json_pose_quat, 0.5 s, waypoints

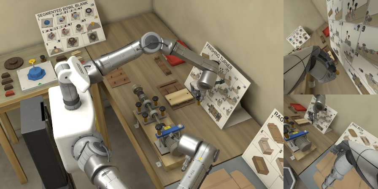R 477 -265 248, -22 12 -97, 89 43 -15, 104, tips 9 -10 133, 25 112 135, 6 113 135, -11 113 131. L 704 236 97, -1 0 -100, 10 -100 0, 22, tips 15 -30 134, 26 -67 135, 7 -69 135, -11 -46 60. Base. Camera 127 -1173 1492, 14 73 -66, 96 -26 -9
{"right": {"position": [0.477, -0.265, 0.248], "rotation": [0.125, -0.532, -0.838, 0.009], "gripper": 0.104, "thumb": [0.009, -0.010, 0.133], "index": [0.025, 0.112, 0.135], "middle": [0.006, 0.113, 0.135], "ring": [-0.011, 0.113, 0.131]}, "left": {"position": [0.704, 0.236, 0.097], "rotation": [0.001, 0.999, 0.050, -0.006], "gripper": 0.022, "thumb": [0.015, -0.030, 0.134], "index": [0.026, -0.067, 0.135], "middle": [0.007, -0.069, 0.135], "ring": [-0.011, -0.046, 0.060]}, "base": [0.000, 0.000, 0.000]}

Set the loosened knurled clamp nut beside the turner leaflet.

{"right": {"position": [0.477, -0.266, 0.248], "middle": [0.007, 0.113, 0.135]}, "left": {"position": [0.704, 0.238, 0.057], "rotation": [0.000, 1.000, 0.028, -0.002], "gripper": 0.008, "thumb": [0.013, -0.049, 0.128], "index": [0.024, -0.058, 0.133], "middle": [0.006, -0.059, 0.131]}}
